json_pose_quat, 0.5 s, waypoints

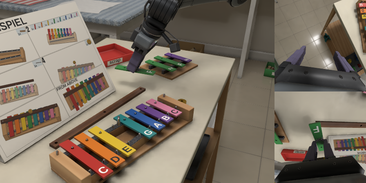R 389 -497 83, 17 -38 -91, 91 41 0, 25. L 456 94 164, 40 -15 -91, -26 -97 5, 94. Base. Camera 1030 160 474, -63 -62 -47, -71 70 2
{"right": {"position": [0.389, -0.497, 0.083], "rotation": [0.179, 0.532, 0.819, -0.115], "gripper": 0.025}, "left": {"position": [0.456, 0.094, 0.164], "rotation": [0.051, 0.969, -0.122, 0.211], "gripper": 0.094}, "base": [0.000, 0.000, 0.000]}

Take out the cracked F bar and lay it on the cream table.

{"right": {"position": [0.357, -0.555, 0.035], "rotation": [0.185, 0.509, 0.833, -0.114], "gripper": 0.000}, "left": {"position": [0.457, 0.094, 0.165], "rotation": [0.053, 0.969, -0.121, 0.209]}}
